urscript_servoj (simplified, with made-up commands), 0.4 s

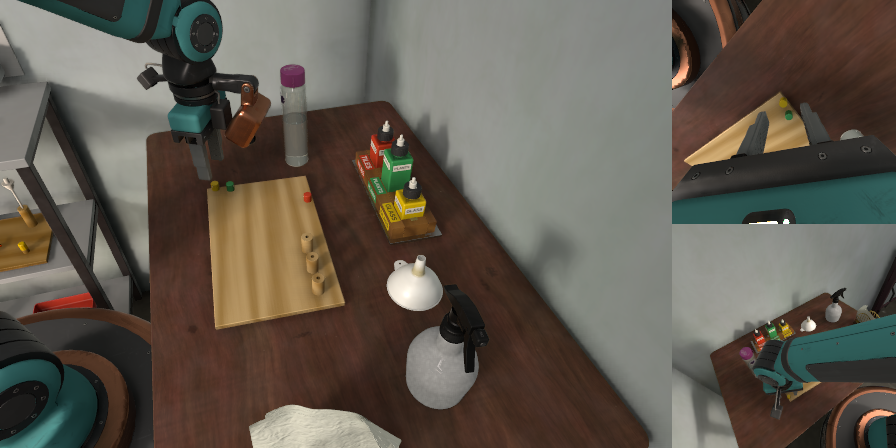R joints -24 -11 135 0 55 65, 439 166 64, 0 0 -100, 65 76 0, 45. Camera 291 -460 522, 39 60 -70, 85 -52 2
servoj([-0.4148, -0.1842, 2.3627, -0.0034, 0.9647, 1.1302])
rq_move(150)

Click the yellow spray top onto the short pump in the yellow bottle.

servoj([-0.4139, -0.1763, 2.3739, 0.0023, 0.9475, 1.1158])
